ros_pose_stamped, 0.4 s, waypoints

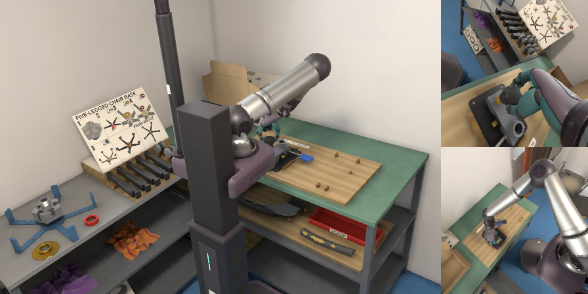R 480 167 931, 0 -1 -100, -50 87 -1, 41, tips 13 18 124, 24 75 125, 6 74 125, -10 40 62, -21 40 56. Base. Camera -884 -801 1853, 63 60 -49, 64 -76 -9
pose: {position: {x: 0.4803, y: 0.1668, z: 0.9311}, orientation: {x: 0.259, y: -0.966, z: 0.003, w: 0.000}}
gripper: {position: 0.0409}
thumb: {thumb_x: 0.0125, thumb_y: 0.0183, thumb_z: 0.1240}
index: {index_x: 0.0238, index_y: 0.0745, index_z: 0.1253}
middle: {middle_x: 0.0063, middle_y: 0.0739, middle_z: 0.1247}
ring: {ring_x: -0.0097, ring_y: 0.0402, ring_z: 0.0616}
little: {little_x: -0.0207, little_y: 0.0397, little_z: 0.0555}
base: {forward: 0.0000, left: 0.0000, turn_left: 0.000}

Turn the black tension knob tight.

pose: {position: {x: 0.4794, y: 0.1667, z: 0.9316}, orientation: {x: -0.241, y: -0.970, z: 0.001, w: 0.003}}
gripper: {position: 0.0262}
thumb: {thumb_x: 0.0180, thumb_y: 0.0450, thumb_z: 0.1177}
index: {index_x: 0.0227, index_y: 0.0618, index_z: 0.1229}
middle: {middle_x: 0.0055, middle_y: 0.0625, middle_z: 0.1213}
ring: {ring_x: -0.0097, ring_y: 0.0402, ring_z: 0.0586}
little: {little_x: -0.0208, little_y: 0.0399, little_z: 0.0529}
base: {forward: -0.0002, left: 0.0001, turn_left: 0.000}
